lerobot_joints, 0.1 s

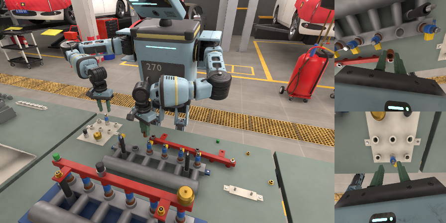R joints 97 61 -102 129 79 -80 -123, 335 -260 966, 1 0 -100, 20 -98 0, 36. L joints 90 18 -90 91 -98 87 48, 450 43 971, -1 -1 -100, -42 -91 1, 21. Torso joints 508. Base. Camera 1019 341 1486, -80 -27 -54, -32 95 0
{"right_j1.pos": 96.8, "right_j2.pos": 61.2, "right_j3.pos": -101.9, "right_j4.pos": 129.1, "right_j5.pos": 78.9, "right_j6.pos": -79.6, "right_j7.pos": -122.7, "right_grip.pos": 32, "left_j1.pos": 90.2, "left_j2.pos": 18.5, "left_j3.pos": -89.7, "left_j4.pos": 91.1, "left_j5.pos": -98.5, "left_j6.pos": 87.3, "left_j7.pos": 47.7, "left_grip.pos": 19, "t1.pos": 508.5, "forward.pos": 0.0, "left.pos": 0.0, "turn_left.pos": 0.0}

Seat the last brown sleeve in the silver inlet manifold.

{"right_j1.pos": 95.1, "right_j2.pos": 61.7, "right_j3.pos": -105.4, "right_j4.pos": 128.0, "right_j5.pos": 75.6, "right_j6.pos": -76.7, "right_j7.pos": -125.3, "right_grip.pos": 32, "left_j1.pos": 88.5, "left_j2.pos": 11.4, "left_j3.pos": -89.4, "left_j4.pos": 80.0, "left_j5.pos": -100.4, "left_j6.pos": 86.0, "left_j7.pos": 62.6, "left_grip.pos": 0, "t1.pos": 508.8, "forward.pos": 0.0, "left.pos": 0.2, "turn_left.pos": 0.0}
